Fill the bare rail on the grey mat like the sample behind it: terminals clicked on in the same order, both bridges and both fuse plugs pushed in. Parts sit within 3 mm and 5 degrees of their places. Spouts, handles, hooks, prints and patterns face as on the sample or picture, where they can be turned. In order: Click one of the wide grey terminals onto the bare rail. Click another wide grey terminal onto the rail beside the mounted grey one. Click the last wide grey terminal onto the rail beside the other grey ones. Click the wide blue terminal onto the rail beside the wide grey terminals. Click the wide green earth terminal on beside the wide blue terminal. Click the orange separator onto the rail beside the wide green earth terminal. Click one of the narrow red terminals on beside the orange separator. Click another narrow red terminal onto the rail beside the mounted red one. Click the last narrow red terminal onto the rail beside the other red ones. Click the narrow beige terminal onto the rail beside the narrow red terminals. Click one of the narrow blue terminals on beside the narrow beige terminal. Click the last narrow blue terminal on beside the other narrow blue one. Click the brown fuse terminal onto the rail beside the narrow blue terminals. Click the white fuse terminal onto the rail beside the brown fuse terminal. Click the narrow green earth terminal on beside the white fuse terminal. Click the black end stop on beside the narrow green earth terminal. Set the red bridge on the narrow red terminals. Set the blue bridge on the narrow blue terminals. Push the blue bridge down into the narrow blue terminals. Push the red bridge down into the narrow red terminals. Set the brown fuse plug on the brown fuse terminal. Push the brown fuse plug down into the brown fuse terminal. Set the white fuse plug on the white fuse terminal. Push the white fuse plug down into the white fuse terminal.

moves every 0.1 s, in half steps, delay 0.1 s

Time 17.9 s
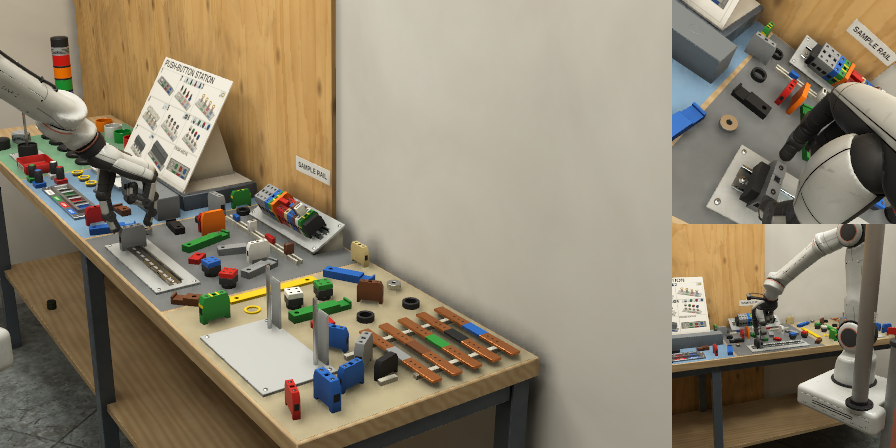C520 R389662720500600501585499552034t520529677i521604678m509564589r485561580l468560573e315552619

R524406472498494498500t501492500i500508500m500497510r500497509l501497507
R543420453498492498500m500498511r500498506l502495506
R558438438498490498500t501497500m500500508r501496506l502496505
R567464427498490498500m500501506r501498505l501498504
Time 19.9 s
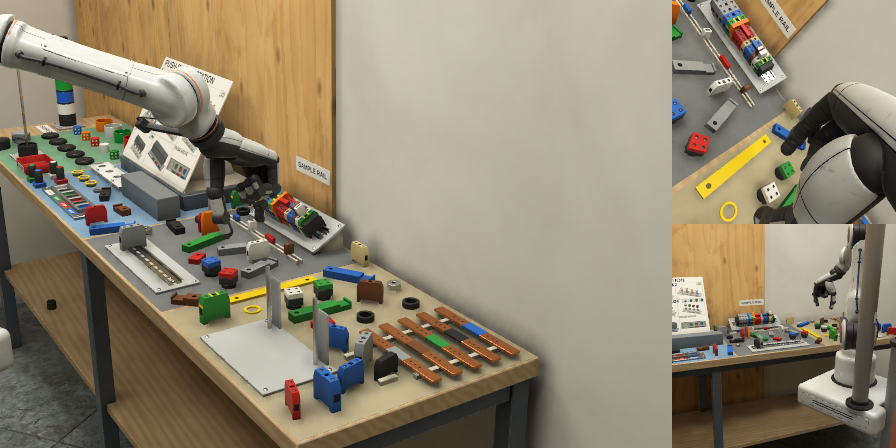C520 R459643643511599495557498582045t521521677i522612678m509562605r486557594l469556585e339556614

R574500420497488497500
R572500420497488497500
R571500422497488495500
R570500420497490495500
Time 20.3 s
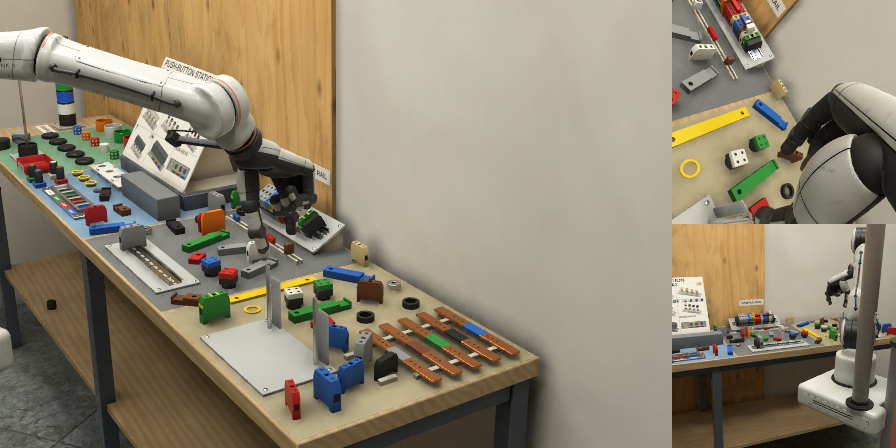C520 R475643626513599494549499587045t521521677i522612678m509562605r486557594l469556585e356564609

R572500420497490495500
R570500420497490497500
R569502423497490497500
R563506432497492497500
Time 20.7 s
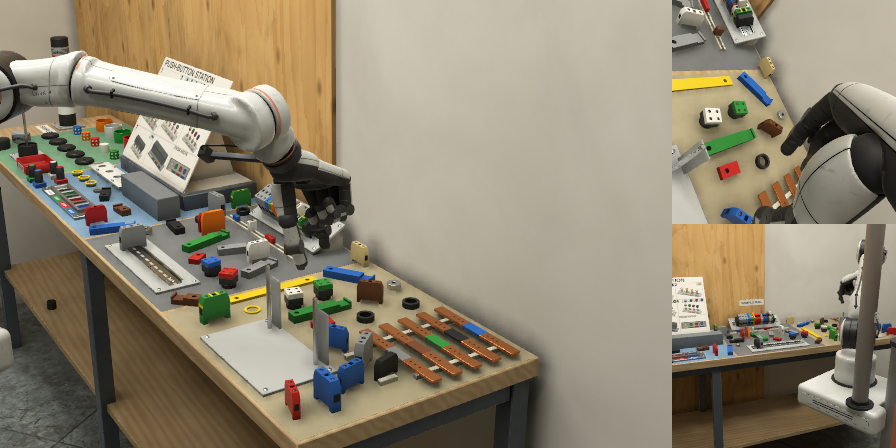C520 R491643608516599494542499591045t521521677i522612678m509562605r486557594l469556585e373578600

R554512440497494497500
R548520448497494497500
R539534456497494497500
R537546463497496497500
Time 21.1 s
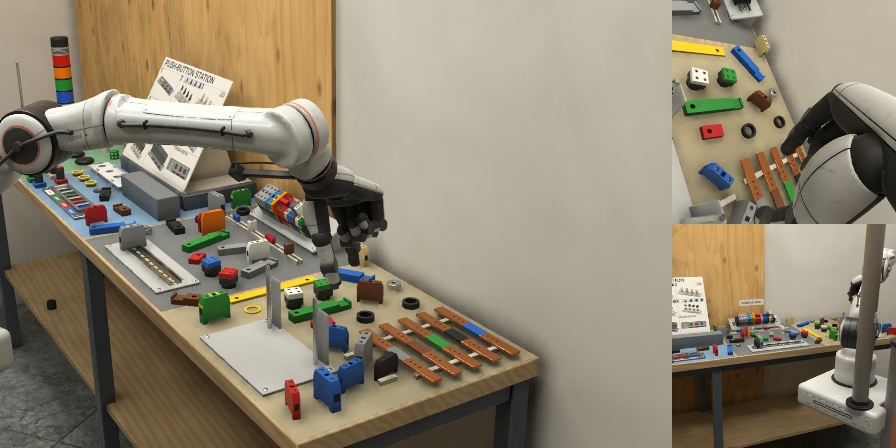C520 R502647595518598493536500593045t521521677i522612678m509562605r486557594l469556585e386597593

R528554471499496496500
R516560482499496496500
R507554494500496498500
R500538500
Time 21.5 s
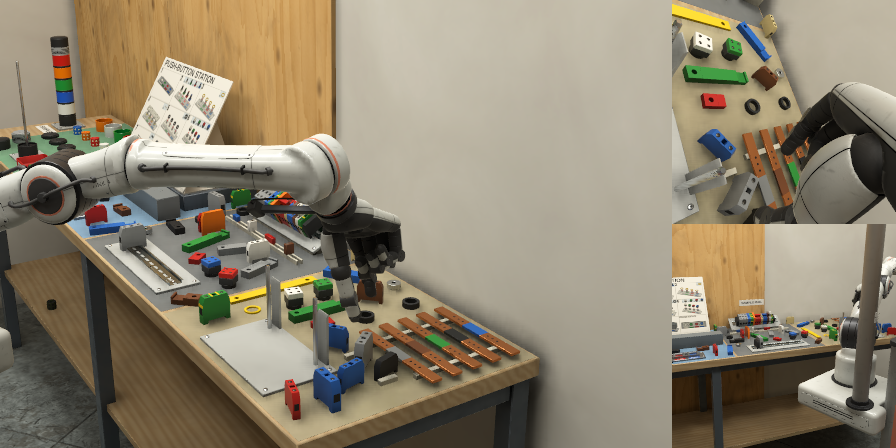C520 R508660590519598494533500594045t521521677i522612678m509562605r486557594l469556585e391609591

R498522500
R498504500
hold
hold
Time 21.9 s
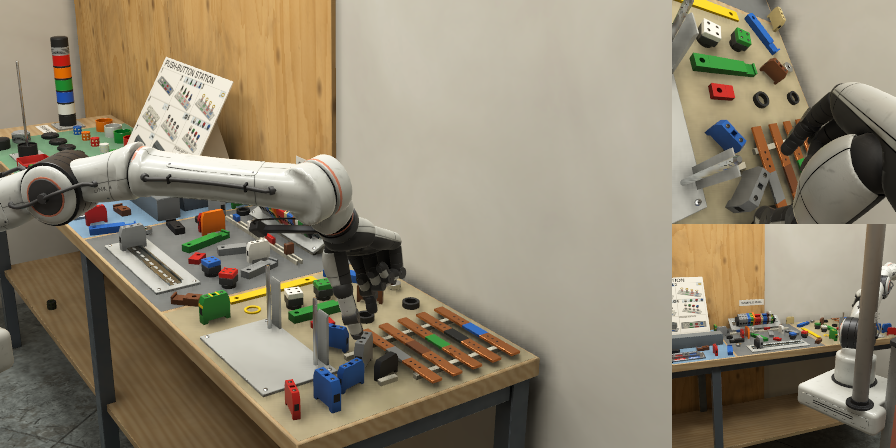C520 R508664590519598493533500594045t521521677i522612678m509562605r486557594l469556585e391608591

hold
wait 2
R495498503
hold
hold
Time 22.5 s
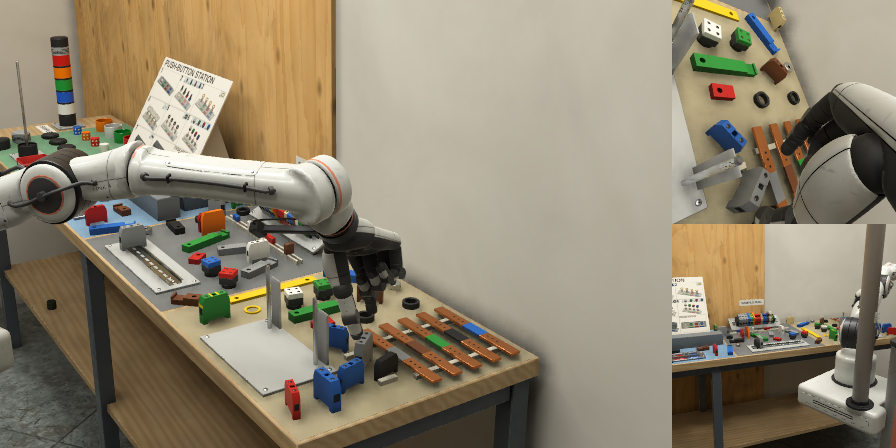C520 R508664590519598493533500594045t521521677i522612678m509562605r486557594l469556585e390607591

hold
R496506499
R495518497
R495524497500500498500
R498526498
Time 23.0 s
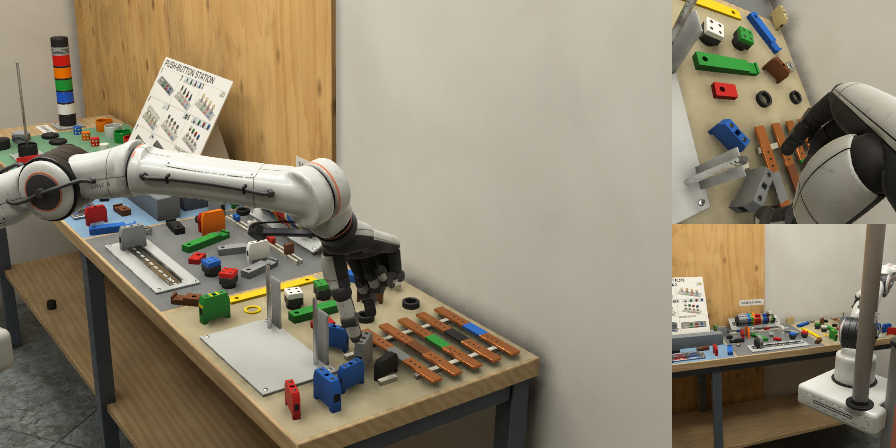C520 R507666590520598493533500595045t521521677i522612678m509562605r486557594l469556585e390605591

R498526498
R500528498
R500524500
R500518500
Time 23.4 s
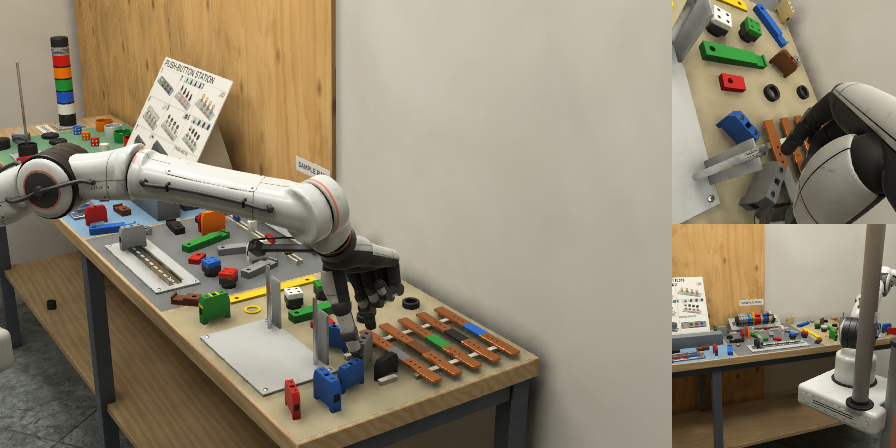C520 R507672589520598493533500594045t521521677i522612678m509562605r486557594l469556585e390606591

R500508500
hold
hold
hold
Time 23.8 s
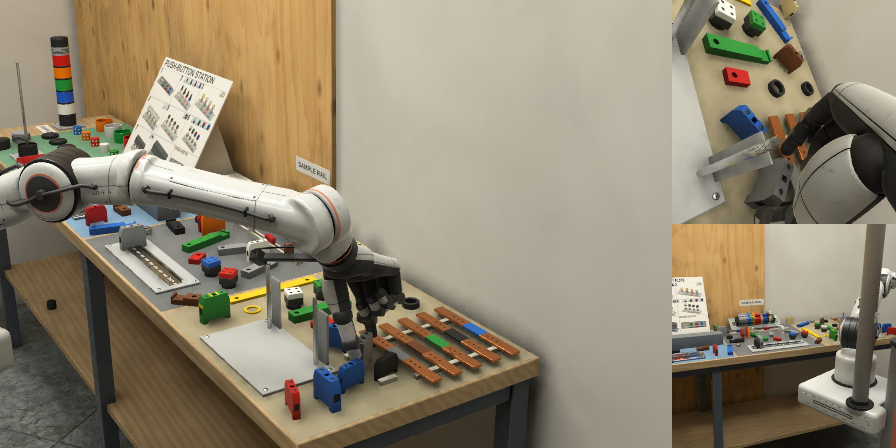C520 R508675589520598493533500595045t521521677i522612678m509562605r486557594l469556585e390607591

R495496497t500501500
R494496493498498500500t500508499i500493499m500500499r500500499l501500499
Rt500503500i500498500m500500501r500501500l501500500
Rt500505500i500495500m500499500
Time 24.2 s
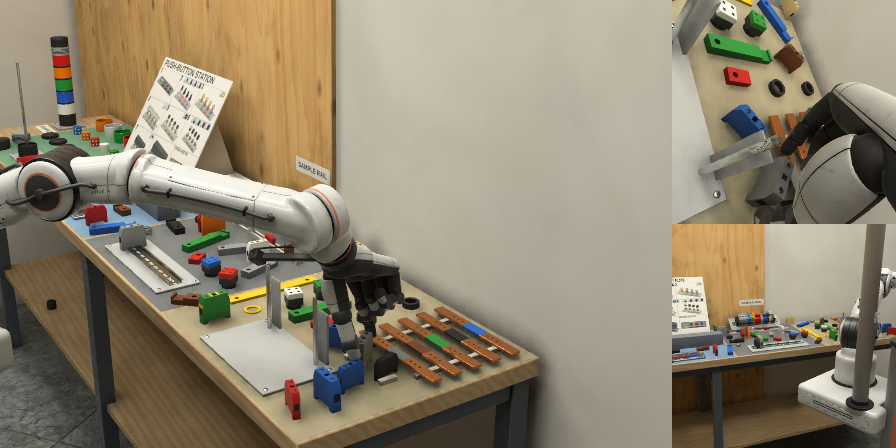C520 R507674588520598493532501595040t521525676i522609678m509562605r486557593l470556584e390607590

Rt501514498i501487498m500500497r500501497l500500497
Rt500503500i500496500m500500499r500499500l500499500
Rt500498500i500502500m500500501r500500501l500500501
Rt500506499i500493499m500500501r500500501l501500501
